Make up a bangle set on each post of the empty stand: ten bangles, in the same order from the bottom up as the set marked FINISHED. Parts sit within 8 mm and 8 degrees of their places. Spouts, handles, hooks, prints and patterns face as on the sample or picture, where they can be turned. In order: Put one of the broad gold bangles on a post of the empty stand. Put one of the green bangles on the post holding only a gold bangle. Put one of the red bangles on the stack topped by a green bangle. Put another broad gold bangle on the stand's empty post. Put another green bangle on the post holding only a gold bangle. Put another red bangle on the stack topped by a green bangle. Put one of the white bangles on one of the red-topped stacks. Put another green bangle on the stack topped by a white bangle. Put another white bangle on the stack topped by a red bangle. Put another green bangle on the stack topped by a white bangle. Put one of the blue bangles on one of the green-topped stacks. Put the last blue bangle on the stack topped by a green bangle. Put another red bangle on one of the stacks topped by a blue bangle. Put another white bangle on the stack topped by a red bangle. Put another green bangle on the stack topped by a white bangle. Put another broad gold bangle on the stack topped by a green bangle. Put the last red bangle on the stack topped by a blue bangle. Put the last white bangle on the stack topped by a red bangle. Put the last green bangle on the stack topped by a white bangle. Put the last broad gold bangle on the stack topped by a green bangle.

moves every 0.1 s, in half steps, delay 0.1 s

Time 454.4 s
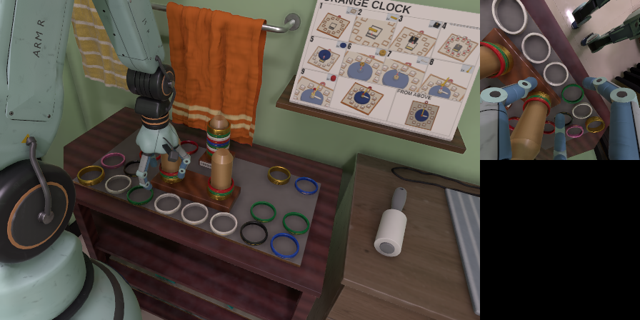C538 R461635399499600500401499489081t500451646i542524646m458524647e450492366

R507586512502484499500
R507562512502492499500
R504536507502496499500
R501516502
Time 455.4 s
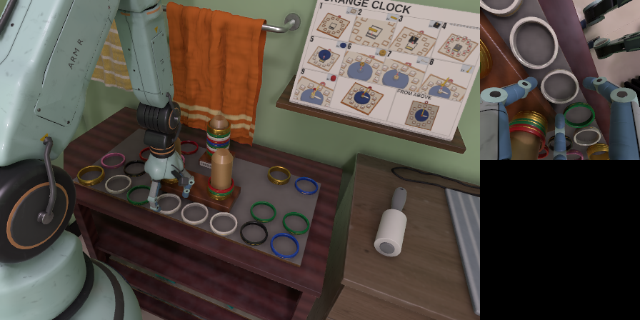C538 R462650401500600501402500481081t500451646i542524646m458524647e455503379

R498538501t500505500i496497500m504498500
R501536502t500505500i496497500m504498500
R500524500t500505500i496498500m504498500
Ri495498499m505497499
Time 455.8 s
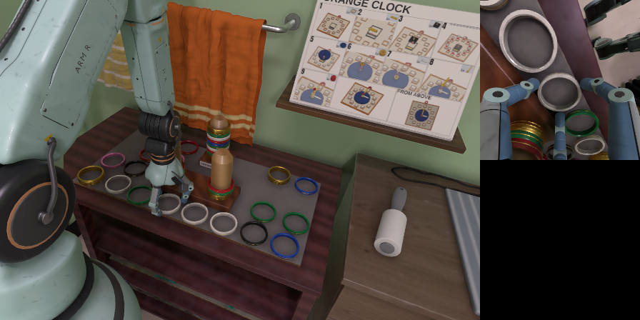C538 R462656401500600500402500481072t500456647i538522646m462522647e457508383

R499502498497500499500t500506499i491495499m509495499
R501482497t500509498i489493498m513493498
R500454496
R496420498m511494498
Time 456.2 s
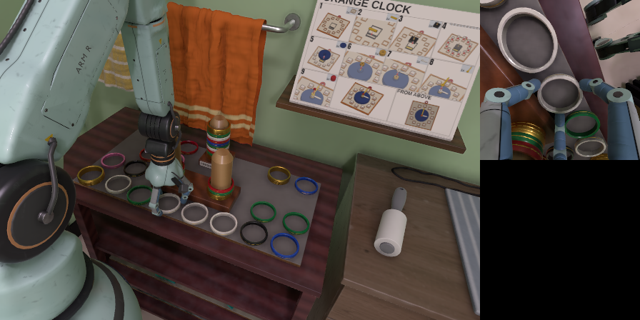C538 R462655401500600500402500481069t500458646i537521646m463521646e456507383

R493398500
R492388502500504500500
R492388510500510500500
R492390521498516501500
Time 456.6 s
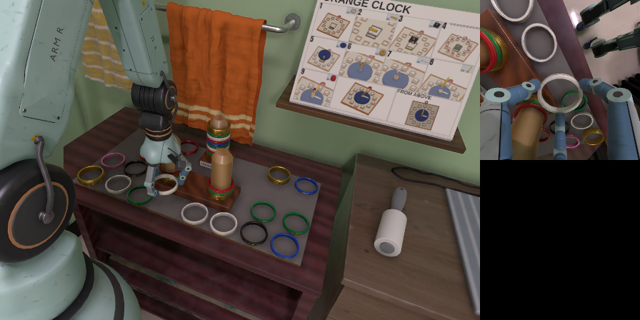C538 R461632401501600500401501483068t500458646i537521646m464521646e448489362

R494396536498518501500
R499418564498520501500
R503444585498520501500
R509478586500516500500
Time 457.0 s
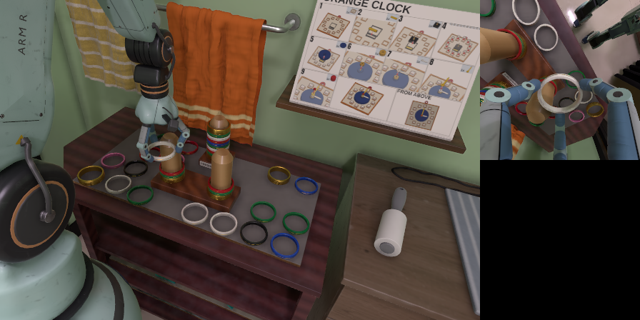C538 R460611412500600500400500497068t500458646i537521646m464521646e445485355

R510502574501512502500
R508508547
R505504520
R503502505502500499500
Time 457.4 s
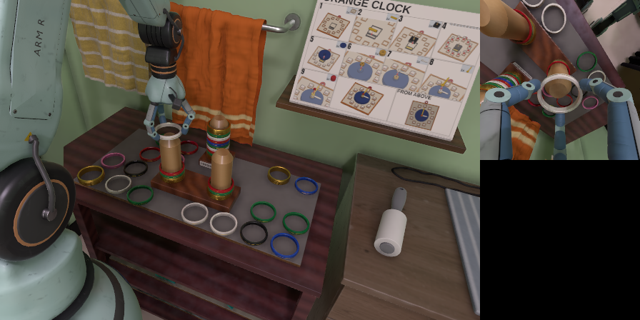C538 R461611425499600499400500504068t500458646i537521646m464521646e446489362

hold
hold
hold
R499516498
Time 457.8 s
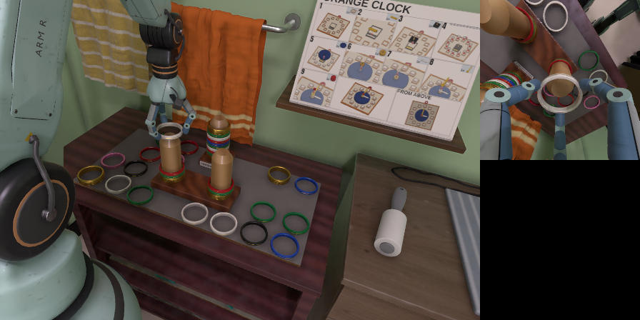C538 R462611425500600500400500504068t500458646i537521646m464521646e447489363

R499538498
R500570500
R500592500
R500596500
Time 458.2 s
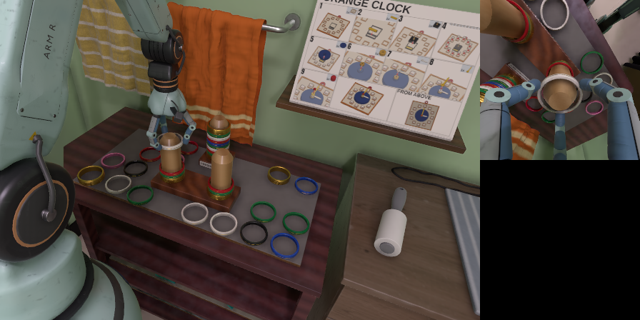C538 R462622425500600500400500504068t500458646i537521646m464521646e448493368

R500582500
R500556500
R500530500t500506499i492496498m508495498
R500514500t500502500i497499500m503498500
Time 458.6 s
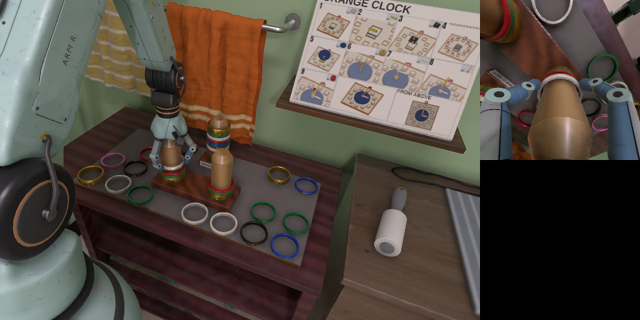C538 R462638425500600500400500504068t500458646i537521646m464521646e451501378

Rt500499500i501501500m499501500
R500502500t500497500i503501500m497502500
Rt500495500i504502500m496502500
Rt500493500i506503500m494503500
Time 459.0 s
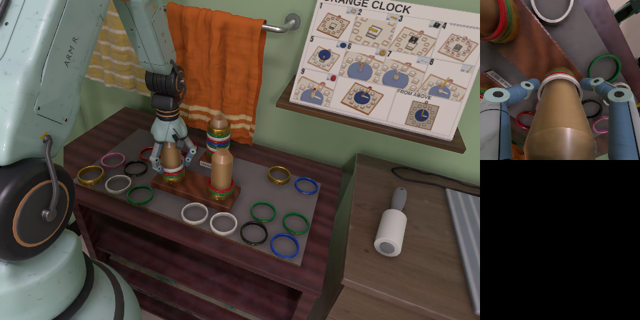C538 R462639425500600500400500504073t500455646i539522646m461522647e451503380

Rt500495500i504503500
Rm497502500
R500496500
R500478500
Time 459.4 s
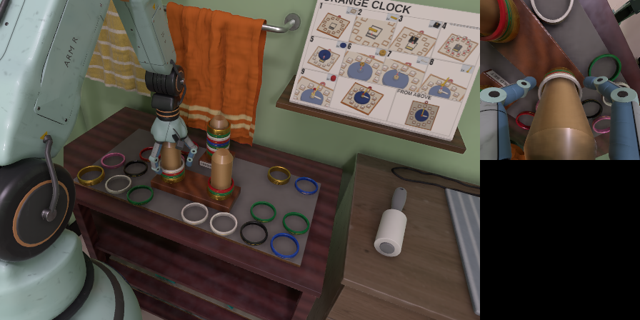C538 R462639425500600500400500504084t500450646i543525646m456525647e451502379

R500454500500502500500
R499422498500506500500
R497404495500508500500
R480418479500508500500
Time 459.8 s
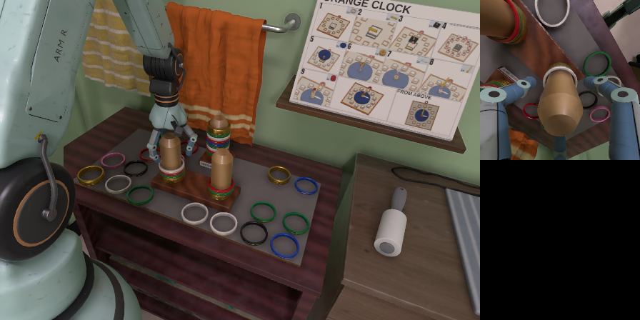C538 R462626425500600500400500507084t500450646i543525646m456525647e449497373

R460446461498510501500
R440486445498512501500
R429522438500512500500t500501500i499500500m501499500
R436556445500512500500t500505500i494497500m506497500
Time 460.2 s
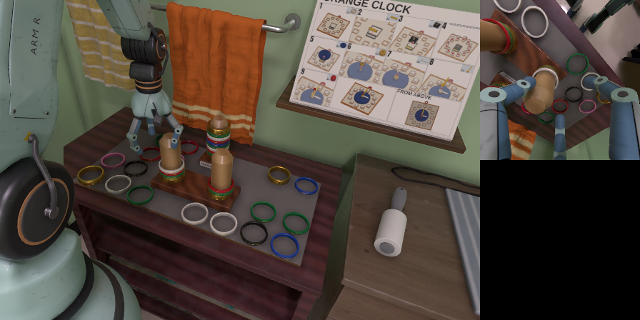C538 R452618416500600500401500515084t500450646i543525646m456525647e444488361

R449582459498512501500t500501500i499500500m501500500
R466602476498512501500m500499500
R480606491500512500500t500499500i502501500m498501500
R492592498500508500500m499500500
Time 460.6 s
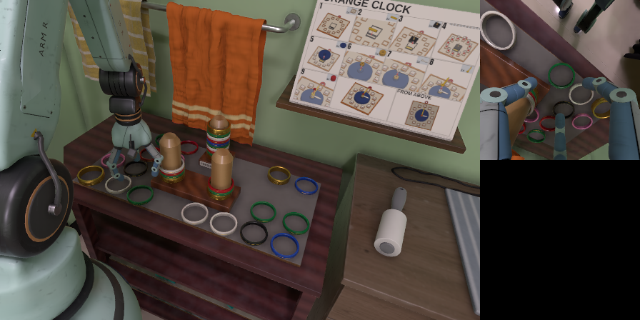C538 R442636408500600500403500524080t500451646i541524646m458524647e441493369

R498570504500506500500
R499540503
R501518502
hold
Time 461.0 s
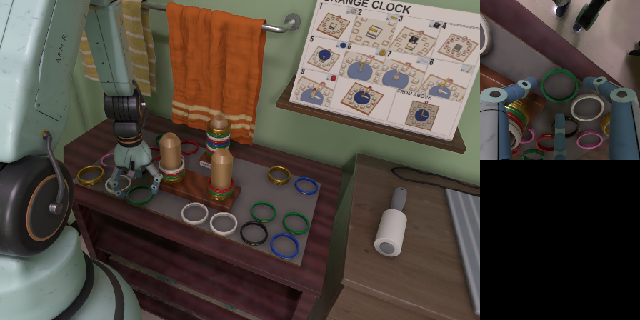C538 R441649408500600500404500528081t500451646i542524646m458524647e442503382

hold
hold
R500522500t500502500i497498500m503499500
R502540499t500506499i493496499m508496499
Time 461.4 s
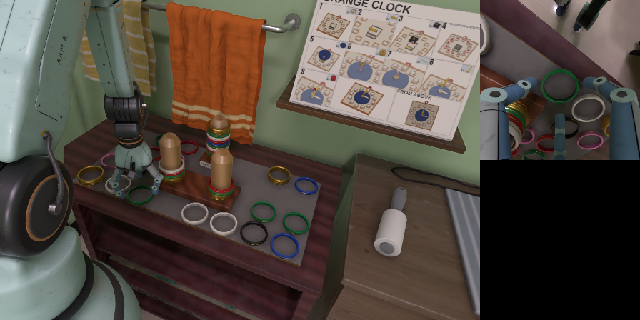C538 R441650408500600500404500528081t500451646i542524646m458524647e442504383

R502538499t500505500i496497500m504498500
R500522500t500505500i496498500m504497500
R500510500t500500501i499499500m501499500
R500502500t500504500i494496500m506497500
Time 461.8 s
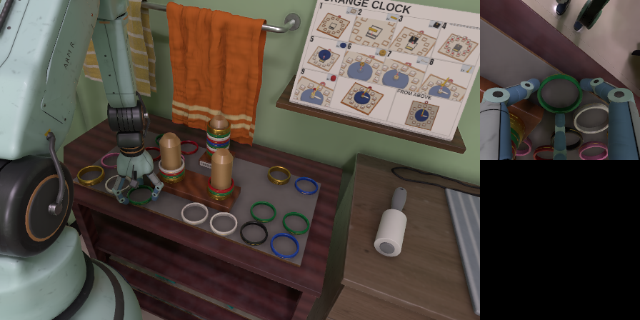C538 R441657408500600500404500528071t500456646i538522646m463521646e442509388

R500482500t500507499i489494499m510494499
R500454500498498501500t500509498i488493498m512493498
R503420501500494500500
R504398502500490500500
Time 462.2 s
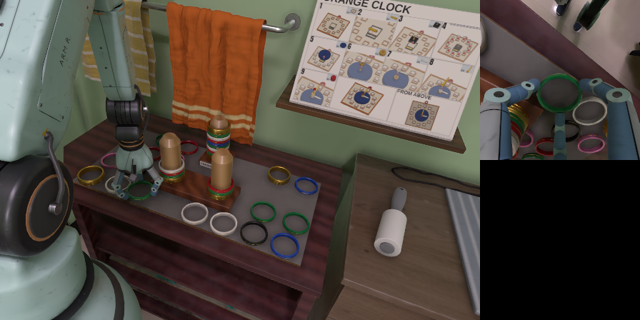C538 R442647408500600500403500526068t500457646i536521647m464521646e442501380

R509390506500486500500
R513390510498486501500
R520392518498486501500
R531400528500484500500
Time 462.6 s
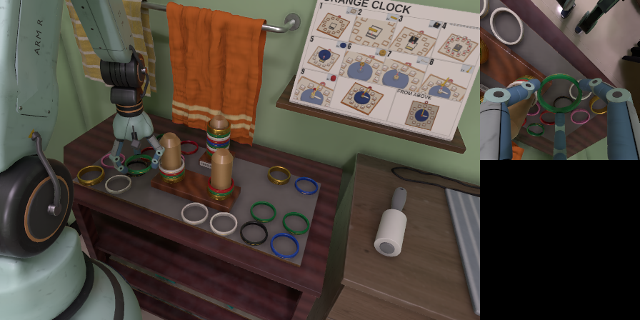C538 R444626410500600500401500517068t500457646i536521647m464521646e441490365

R551418541500486500500
R565440552500488500500
R566474553499490498500
R554502546499492498500
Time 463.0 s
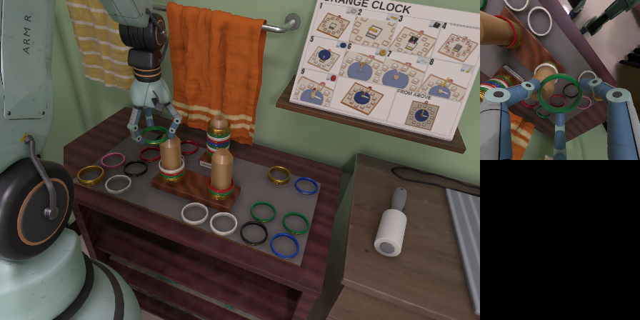C538 R457609421500600500400500506068t500457646i536521647m464521646e444487358

R534510528
R515506512
R504502502
hold
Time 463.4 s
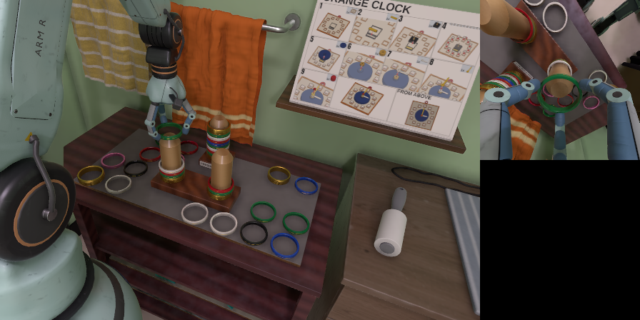C538 R462611425500600500400500504068t500457646i536521647m464521646e446489362

hold
R499516503
R499536503
R499564503
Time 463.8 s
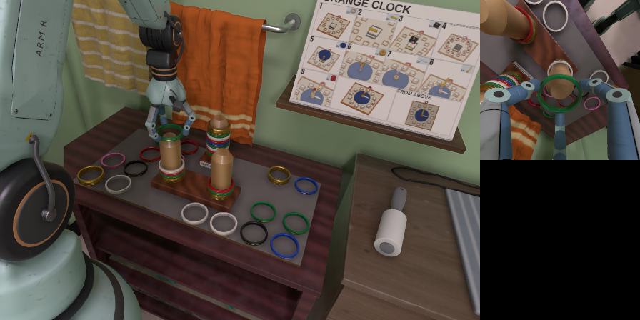C538 R462613425500600500400500504068t500457646i536521647m464521646e447490363

R501584502
R500588500
R500578500
R500552500
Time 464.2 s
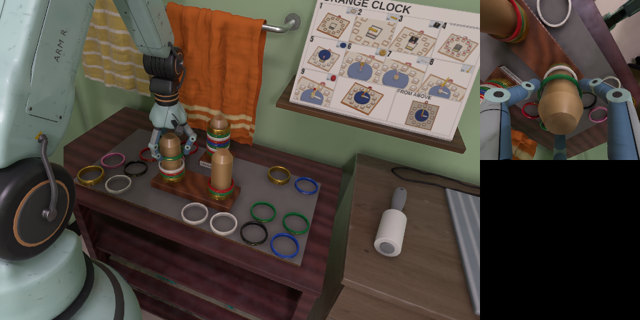C538 R462631425500600500400500504068t500457646i536521647m464521646e449497373

R500528500t500506499i492495498m508496498
R499514498t500502500i497498500m503499500
R500506500t500499500i501501500m499501500
R500502500t500497500i503502500m497501500
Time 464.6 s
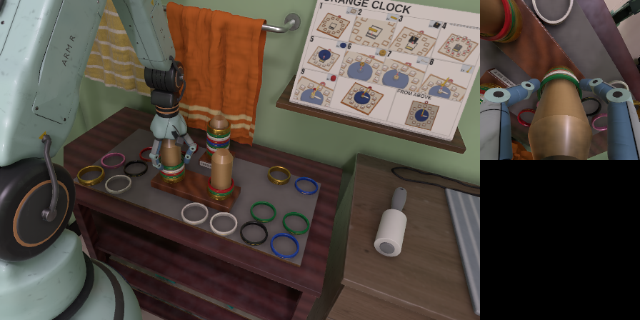C538 R462637425500600500400500504070t500456646i537521647m463521647e451501378

Rt500495500i504502500m496502500
Rt500493500i506503500m493504500
Rt500496500m495503500
Ri503502500
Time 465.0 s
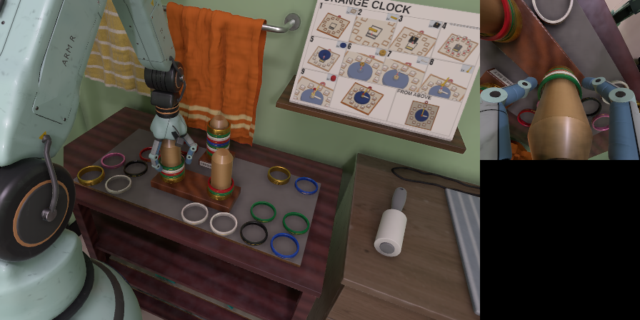C538 R462637425500600500400500504083t500450646i543524647m457524647e451501378

R500496500
R500482500
R500460500500498500500
R500428500500494500500
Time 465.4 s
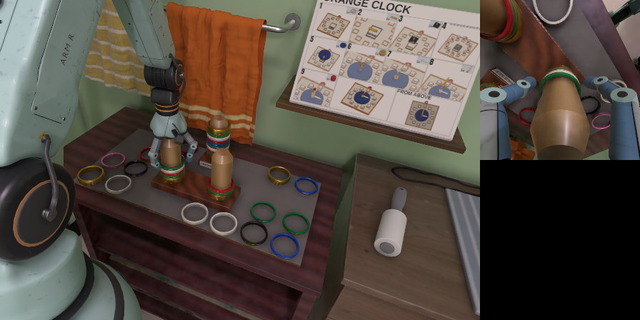C538 R462633425500600500400500504084t500450646i543525647m457525646e450499376

R501406497500490500500
R512404481500488500500
R524416459498488501500
R539438438498488501500
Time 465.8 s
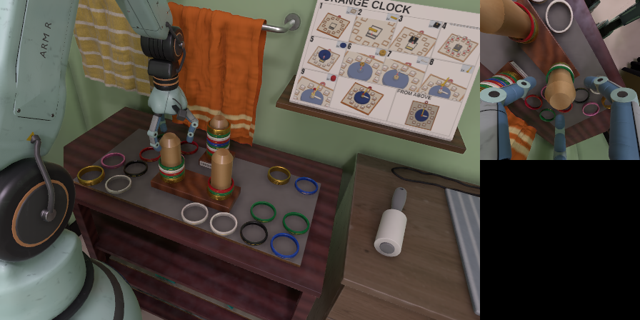C538 R463615422500600501400501496084t500450646i544525647m457525646e448491365

R551462419498486501500t500501500i499500500m501500500
R556490412500486500500t500505500i495497500m506497500
R556514412500488500500t500501500i500499500m501500500
R551546422497490499500i500499500
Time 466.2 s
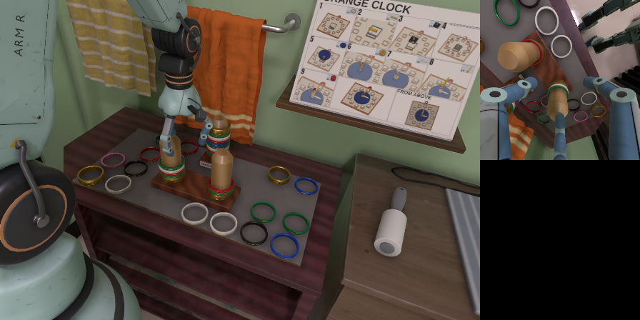C538 R476609403499600501401500485078t500453646i541524647m460523647e448483349

R541572437497490499500t500499500i501501500m498501500
R526594463
R511606484499498498500
R502610496
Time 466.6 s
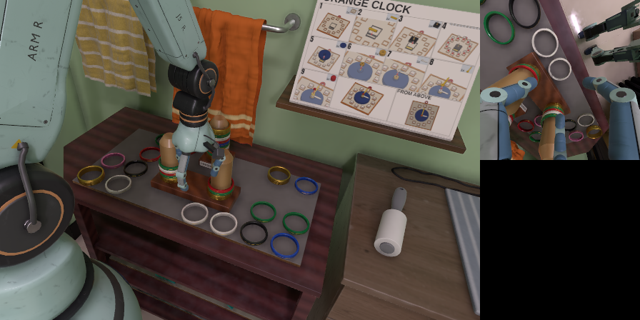C538 R482628393499600500402499481081t500451646i542524647m458524646e458490358

R500606500
R500586500
R500564500
R499536498
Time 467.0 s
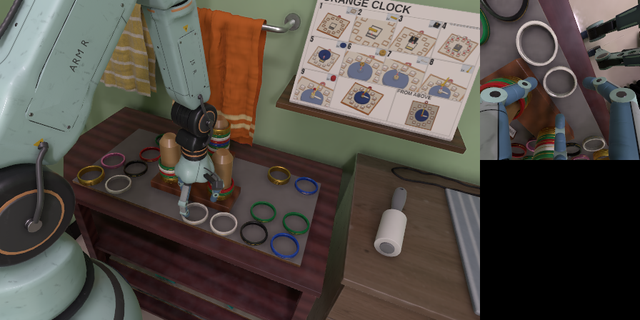C538 R482648393500600500402500481081t500451646i542524647m458524646e466502372

R497516499
R498504501
hold
hold
R500522500t500502500i497498500m503498500
